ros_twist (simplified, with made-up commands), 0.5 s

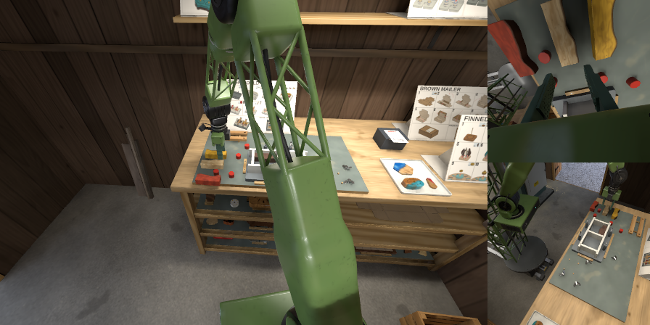R 744 173 939, 0 -1 -100, 97 -23 0, 52. Base. Camera 23 182 1534, 73 -11 -67, -15 -99 0

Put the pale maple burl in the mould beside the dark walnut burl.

twist: {linear: {x: 0.032, y: 0.139, z: -0.033}, angular: {x: 0.00, y: 0.00, z: 0.00}}
gripper: {position: 0.052}
cmd_vel: {linear: {x: 0.000, y: 0.000}, angular: {z: 0.000}}
